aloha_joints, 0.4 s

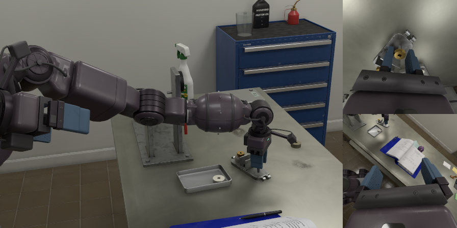R joints 62 51 -29 120 -86 61 -25, 497 -40 499, 21 85 -48, 92 -1 38, 94. L joints 28 52 9 40 -140 87 153, 504 735 52, 0 0 -100, 12 -99 0, 31. Torso joints 359. Camera 1024 -474 800, -53 75 -40, 82 56 -4
[0.483, 0.899, 0.163, 0.695, -2.446, 1.518, 2.668, 0.33, 1.087, 0.888, -0.513, 2.095, -1.501, 1.065, -0.438, 1.00, 0.359]

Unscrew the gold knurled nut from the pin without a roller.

[0.468, 0.922, 0.149, 0.746, -2.414, 1.553, 2.574, 0.33, 1.088, 0.888, -0.513, 2.095, -1.501, 1.065, -0.438, 1.00, 0.359]
